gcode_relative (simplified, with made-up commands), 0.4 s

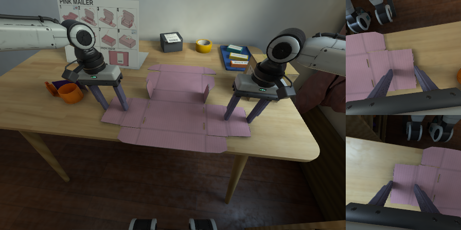R 471 -238 23, 1 6 -100, 12 99 6, 71. L 527 224 23, -1 -6 -100, 12 99 -6, 71. Base. Head 0 50. Camera 147 0 423, 64 0 -77, 0 -100 0

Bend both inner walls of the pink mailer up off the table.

T1 G91 G1 X1.0 Y10.9 Z25.2 A0.0 B0.0 C0.0 S70.5
T2 G91 G1 X-1.0 Y-11.5 Z25.4 A0.0 B0.0 C0.0 S70.2
